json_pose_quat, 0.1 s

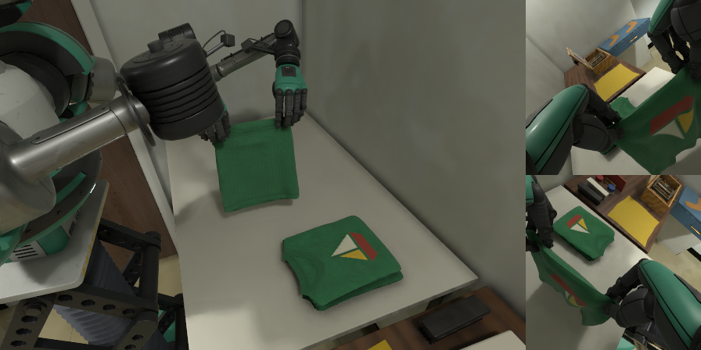R 357 151 1069, 9 24 -97, 20 -95 -22, 2, tips 15 35 125, 22 50 126, 4 52 125, -13 48 122, -28 49 109. L 503 154 1068, -17 -19 -97, 16 96 -22, 3, tips 15 -36 125, 22 -53 127, 3 -54 126, -13 -48 122, -27 -49 109. Base. Camera 330 -482 1419, 14 78 -62, 97 -24 -8
{"right": {"position": [0.357, 0.151, 1.069], "rotation": [0.116, -0.987, -0.096, -0.057], "gripper": 0.002, "thumb": [0.015, 0.035, 0.125], "index": [0.022, 0.050, 0.126], "middle": [0.004, 0.052, 0.125], "ring": [-0.013, 0.048, 0.122], "little": [-0.028, 0.049, 0.109]}, "left": {"position": [0.503, 0.154, 1.068], "rotation": [0.078, -0.090, -0.987, 0.104], "gripper": 0.003, "thumb": [0.015, -0.036, 0.125], "index": [0.022, -0.053, 0.127], "middle": [0.003, -0.054, 0.126], "ring": [-0.013, -0.048, 0.122], "little": [-0.027, -0.049, 0.109]}, "base": [0.000, 0.000, 0.000]}

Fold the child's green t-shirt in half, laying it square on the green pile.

{"right": {"position": [0.356, 0.150, 1.069], "gripper": 0.000, "thumb": [0.020, 0.075, 0.103], "index": [0.018, 0.027, 0.114], "middle": [0.005, 0.041, 0.120], "ring": [-0.013, 0.047, 0.122], "little": [-0.028, 0.050, 0.109]}, "left": {"position": [0.503, 0.153, 1.068], "gripper": 0.000, "thumb": [0.021, -0.076, 0.104], "index": [0.018, -0.028, 0.114], "middle": [0.005, -0.043, 0.120], "ring": [-0.013, -0.047, 0.122], "little": [-0.028, -0.049, 0.109]}}
